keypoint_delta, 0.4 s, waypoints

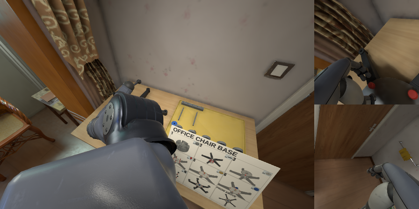R 490 238 -245, 0 100 0, 95 0 32, 96, tips 15 -12 123, 21 106 124, 4 106 125, -13 107 122, -28 104 102. L -245 658 644, 0 100 -1, 74 0 -67, 38, tips 15 -20 124, 24 -73 125, 6 -73 125, -10 -41 65, -22 -40 58. Base. Head 72 48. Camera 735, 0 74 67, 100 0 0

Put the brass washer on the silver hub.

R500500499 L577467461479500492517500509t500500500i500500500m499500500r500501502l501501502 B500500500
